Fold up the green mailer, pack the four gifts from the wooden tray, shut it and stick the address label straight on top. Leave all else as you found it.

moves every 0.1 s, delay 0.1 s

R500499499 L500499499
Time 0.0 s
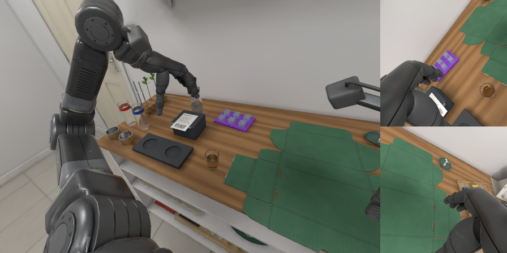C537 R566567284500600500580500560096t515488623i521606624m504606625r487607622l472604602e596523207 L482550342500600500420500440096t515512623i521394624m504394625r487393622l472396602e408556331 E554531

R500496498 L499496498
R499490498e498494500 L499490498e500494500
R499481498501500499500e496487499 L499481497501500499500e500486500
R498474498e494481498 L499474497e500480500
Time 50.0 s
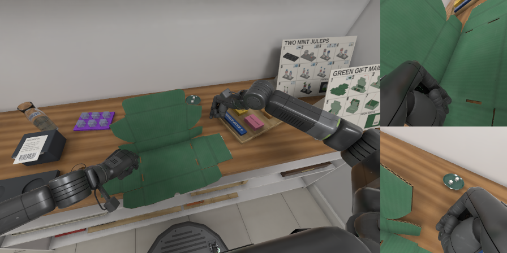C550 R521623362462592490471498596000t521544581i517548625m506544574r490540566l478539560e608581295 L449638313508596525445525421000t521456580i517452624m506456575r490460566l478461560e367582236 E488548

R497549492506505518500 L524500510498521505500
R498535494504504513500 L524500510498521504500
L523500510497520504500
R499502499 L521503509497518504500
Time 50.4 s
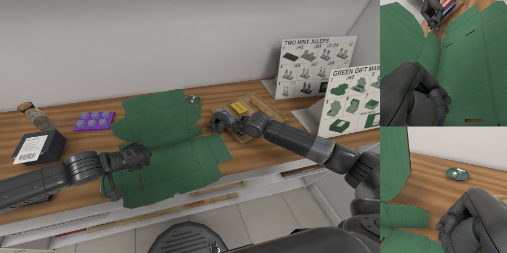C550 R520639360443582498478487597000t521544581i517548625m506544574r490540566l478539560e611591286 L458638317508598520423519439000t521456580i517453624m506456575r490460566l478461560e370579250 E488548

L518507507498515503500
L512515504499510502500
L506522502499506501500
L501519500
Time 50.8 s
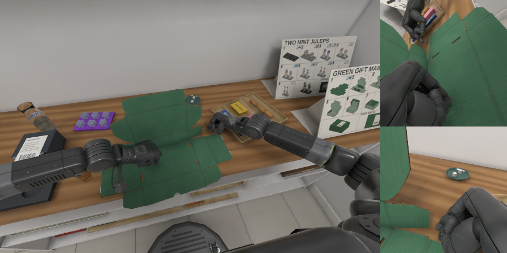C550 R520639359443582499478486597000t521544581i517548625m506544574r490540566l478539560e611591285 L464642320507598516413514453000t521456580i517453624m506456575r490460566l478461560e375576262 E488548

hold
L497512497
hold
Li499495502
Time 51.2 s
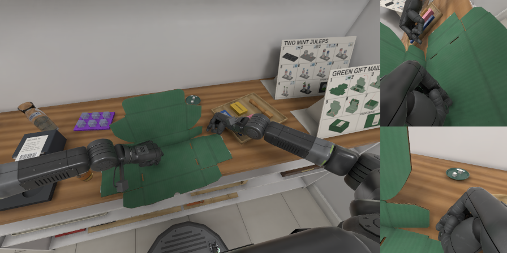C550 R520639360443582499478486597000t521544581i517548625m506544574r490540566l478539560e611591285 L465643321508598517412515455000t521456580i518456623m506456575r490460566l478461560e376577264 E488548

Li499494502
Li499493502
hold
R499499501
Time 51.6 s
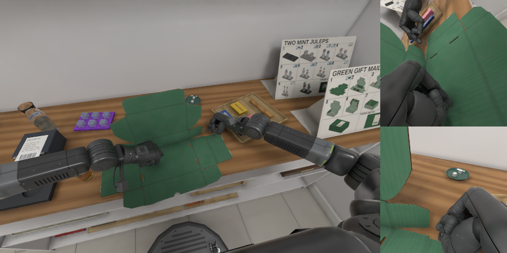C550 R520639360443582499478486597000t521544581i517548625m506544574r490540566l478539560e611591285 L465643321508598517412515454000t521456580i518456623m506456575r490460566l478461560e376577264 E488548

Li499493502
Li499492503
Li498492503
Li498491503
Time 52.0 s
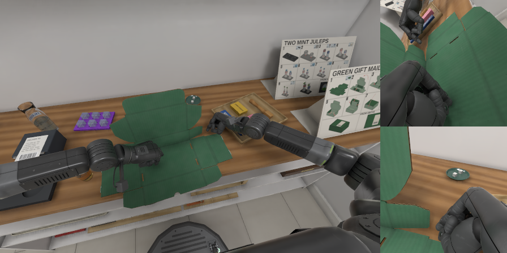C550 R519639360443582499478486597000t521544581i517548625m506544574r490540566l478539560e611591286 L465643321508598517412515454000t521456580i518456623m506456575r490460566l478461560e376577264 E488548

R497500506501498499500 Li498489503
R492500519502494497500e489494519
R486502525500491497500e482492528 Li498487504
R482505517494491501500e482493526 Li498489503
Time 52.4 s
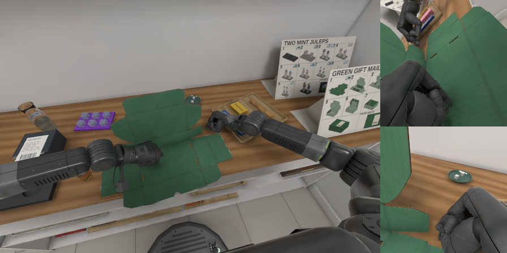C550 R518639364445583497473485595000t521544581i517548625m506544574r490540566l478539560e609591289 L465643321508598517412515454000t521456580i518455624m506456575r490460566l478461560e376577264 E488548

R480508502489492506500 Li498489503
R481508494488493508500 Li498488503
R487505488492494507500
R498500481500494505500
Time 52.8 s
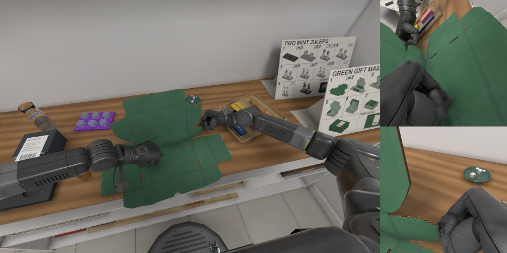C550 R510642364440578481463495593000t521544581i517548625m506544574r490540566l478539560e602590296 L465643321508598516412515454000t521456580i518455624m506456575r490460566l478461560e376577263 E488548

R507496474507495503500 Li498487504
R511494471512496501500
R508493471513497499500
R502492474512498498500 Li497485504
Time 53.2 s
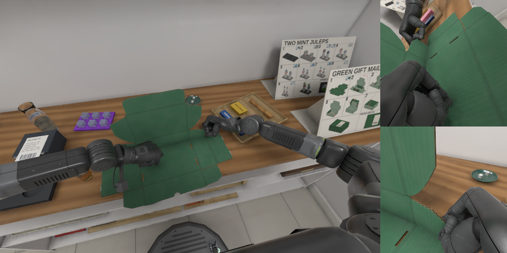C550 R512640354439578485458485589000t521544581i517548625m506544574r490540566l478539560e608590291 L465643321508598517412515454000t521456580i518455624m506456575r490460566l478461560e376577264 E488548

R495492476511499498500 Li497484504
R491493478510499497500
R487493479511500496500
R485492483511502494500i500498499 Li497484504
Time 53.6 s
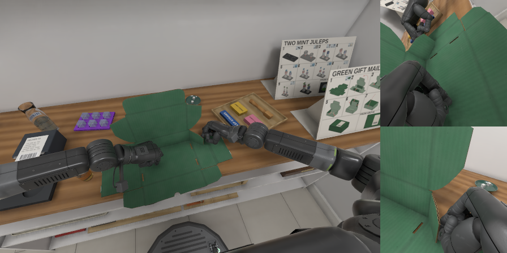C550 R511638345442582496456473586000t521544581i517549625m506544574r490540566l478539560e613590284 L465643321508598517412515454000t521456580i518454624m506456575r490460566l478461560e376577264 E488548

R483493486512503493500 Li497483504
R481493489512504493500
R479494491513505492500i500501500
R475494494514506491500i500501501 Li497483504
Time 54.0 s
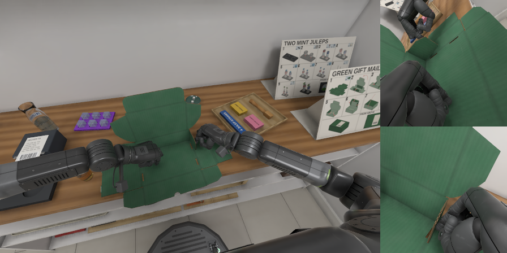C550 R505635340450586512457463582000t521544581i517547624m506544574r490540566l478539560e609601277 L465643321508598517412515454000t521456580i517454624m506456575r490460566l478461560e376576264 E488548

R473494498515507490500i500502501e463537492 Li497482504
R471496503515508490500e458535495
R470499507515509490500i500499500e453533496 Li497483504
R470502512515509490500i500497499e451531496
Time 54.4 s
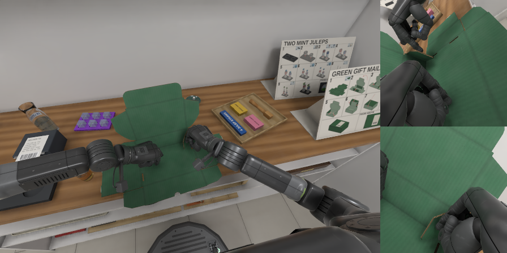C550 R495633340463587533459453578000t521544581i517548625m506544574r490540566l478539560e596615274 L465643321508598517412515454000t521456580i517453624m506456575r490460566l478461560e376577264 E488548

R475503512513508492500i500499499
R485502508508504495500 Li497482504
Ri500501500
Ri500501500
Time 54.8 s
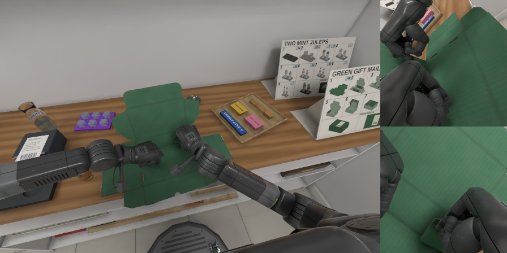C550 R488633344475584548461446574000t521544581i518545623m506544574r490540566l478539560e581624272 L465643321508598517412515454000t521456580i517453624m506456575r490460566l478461560e377577264 E488548

Ri499504501 Li497483504
Ri499505502
hold
Ri499503501
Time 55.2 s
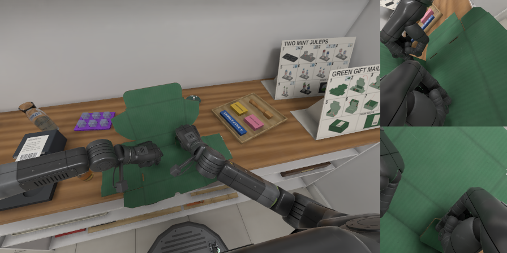C550 R487633344475584548461445574000t521544581i517546624m506544574r490540566l478539560e580624272 L465643321508598517412515454000t521456580i517453624m506456575r490460566l478461560e376577264 E488548

Ri499503501
hold
hold
hold
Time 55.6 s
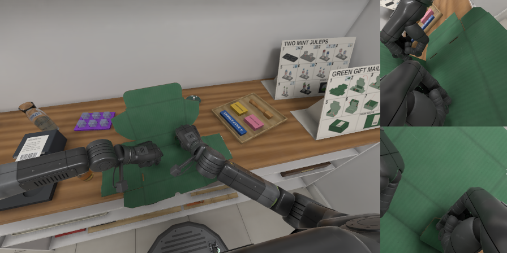C550 R487633344474584548461445574000t521544581i517549625m506544574r490540566l478539560e580624272 L465643321508598517412515454000t521456580i517453624m506456575r490460566l478461560e377577264 E488548

R505500501498499501500i500501500
R515498496493497504500
R525496493488494506500i499500500 Li497483503
R530496494485493507500i500499500
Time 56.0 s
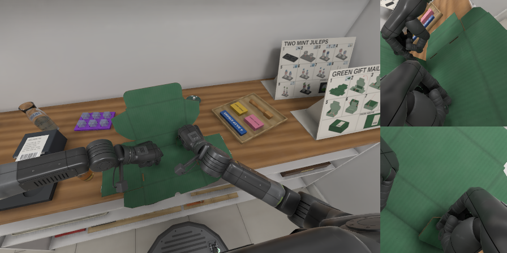C550 R491633343471585543461448576000t521544581i517549625m506544574r490540566l478539560e584623272 L465643321509598517412515454000t521456580i517452624m506456575r490460566l478461560e377577264 E488548

R531497500484494505500i500497499 Li497481504
R530498507483495504500i500499500 Li498487504
R529498512483495502500 Li498489504
R530497515484495500500 Li498491503
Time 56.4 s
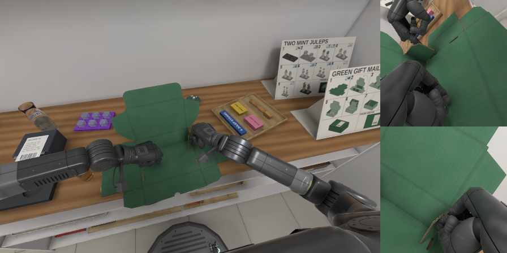C550 R502632342462590522457462582000t521544581i517548624m506544574r490540566l478539560e599612276 L465643321508598517412515454000t521456580i517452623m506456575r490460566l478461560e376577264 E488548

R529493515485493498500 Li499492503
R527486516488489497500 Li499493503
R524479516490486496500 Li498489504
R522477516491485495500 Li499495502
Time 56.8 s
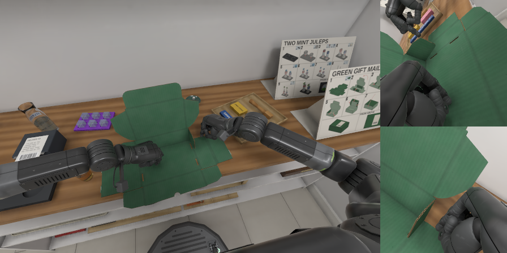C550 R512628346464593501447478582000t521544581i517547624m506544574r490540566l478539560e609596284 L465643321508598517412515455000t521456580i518454623m506456575r490460566l478461560e376577264 E488548

R521476515491484494500 Li499495502
R521476515492484494500 Li499497502
R518478513493486495500 Li499497502
R510487507496491497500 Li500498501
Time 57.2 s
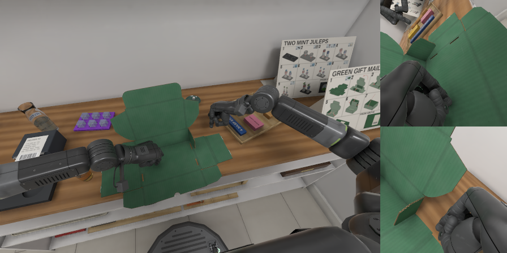C550 R522619352473595484430492571000t521544581i517547624m506544574r490540566l478539560e611584291 L465643321508598517412515455000t521456580i518456623m506456575r490460566l478461560e376577264 E488548

hold
Li499496501
R499499500 Li499497501
hold
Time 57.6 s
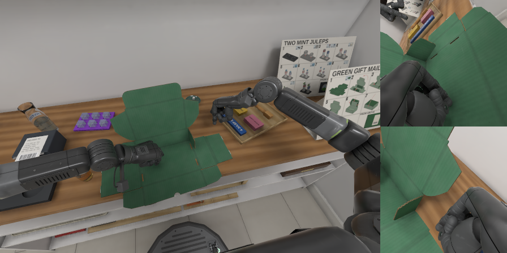C550 R523617352475595481426494567000t521544581i517547624m506544574r490540566l478539560e610582293 L465643321508598517412515455000t521456580i518456623m506456575r490460566l478461560e376577264 E488548

Li500498501
R498498506498498499500 Li500499501
R495494519495493496500
R490490531492487493500 Li500499500
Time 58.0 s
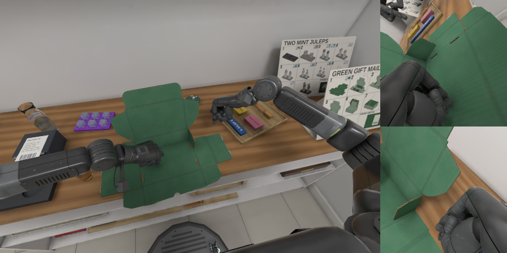C550 R523616355478595477424498565000t521544581i517547624m506544574r490540566l478539560e606583297 L465643321508598517412515454000t521456580i518457623m506456575r490460566l478461560e376577264 E488548

R486488537491484492500 Li499497501
R480490535492485493500 Li499497501
R471493533495488494500 Li499495501
R462496524498491495500
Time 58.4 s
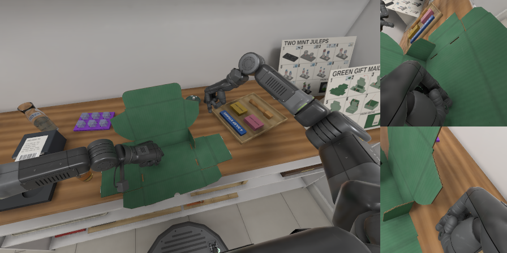C550 R518613366491593465414510549000t521544581i517547624m506544574r490540566l478539560e591581310 L465643321508598517412515455000t521456580i518457623m506456575r490460566l478461560e376577263 E488548

R457498508
R463497491 Li499493503
R480494479500500499500e503501499 Li500498501
R497492474500500500500e517501494 Li499495502
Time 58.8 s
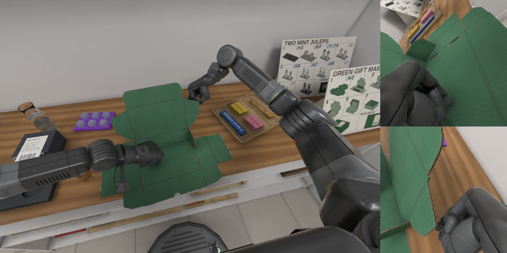C550 R504612368496593464411514544000t521544581i517547624m506544574r490540566l478539560e575578318 L466643321509598516412515455000t521456580i518455622m506456575r490460566l478461560e377577263 E488548

R507493473 Li500501500
R509494472 Li499497502
R508495472 Li500503500
R505496480 Li500501500
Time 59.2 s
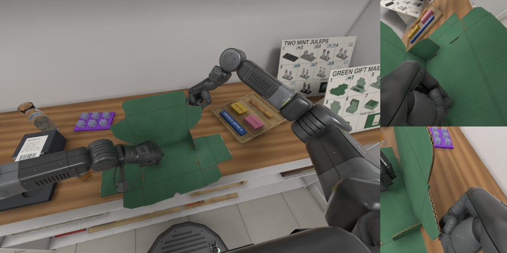C550 R506609358496593464411513544000t521544581i517547624m506544574r490540566l478539560e582579315 L465643321509598517412515455000t521456580i518457622m506456575r490460566l478461560e376577263 E488548

R499500500 Li500503499
R495502519 Li500501499
R494504528 Li500500499
R502503528
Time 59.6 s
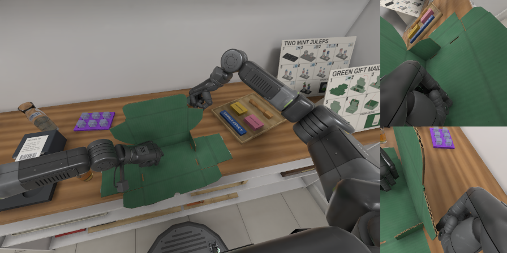C550 R505609359496593463411514544000t521544581i517547624m506544574r490540566l478539560e584580314 L465643321508598517412515454000t521457580i518457623m506456575r490460566l478461560e376577264 E488548

R518503522501501500500 Li500498500
R531503512503502502500 L496505499499497501500i499497501
R534506496507504505500 L496491504499493501500
R530508481510506508500 L496481508500491501500i499497501
